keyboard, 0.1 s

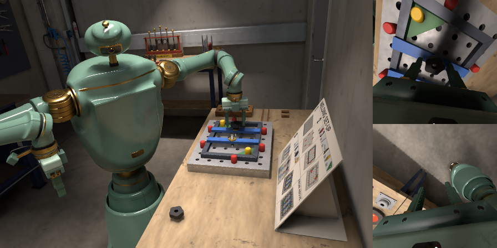R -439 502 708, 1 100 -1, -60 1 80, 50. L 165 573 1189, 0 100 0, 100 0 -7, 61. Base. Camera 674, -4 42 91, 99 10 0

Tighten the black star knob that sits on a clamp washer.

L> q2 x1
